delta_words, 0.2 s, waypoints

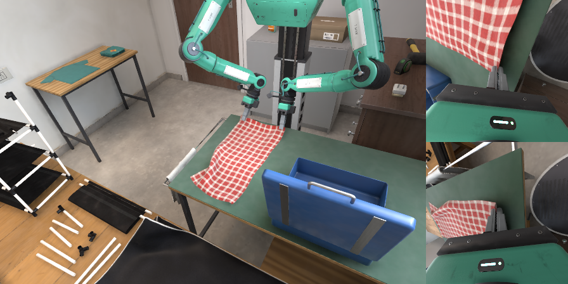R 75 827 1136, -39 87 -30, 46 46 76, 2. L 254 825 1031, -23 89 -40, 47 46 76, 2. Base. Camera 1610, -7 65 76, 99 11 0

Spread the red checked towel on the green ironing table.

R right 5 down 10 away 8 tipaway 0 close 1 L right 5 down 10 away 7 tipnear 1 close 2 B500500500
